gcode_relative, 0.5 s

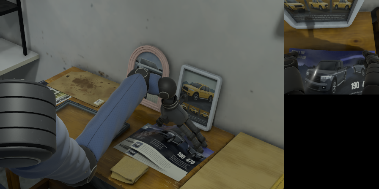R 844 -692 -13, 20 -29 -94, -78 -62 2, 152, tips 0 -110 166, 15 102 171, -15 109 167. Camera -600 -374 1064, 85 -10 -52, -11 -99 1

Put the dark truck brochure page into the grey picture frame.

G91 G1 X-4.1 Y-2.5 Z3.5 A0.3 B-0.3 C0.0 S152.3
M100 (thumb) 0.0 -1.2 -1.0
M100 (index) 0.0 -18.9 3.5
M100 (middle) 0.0 -17.7 7.7
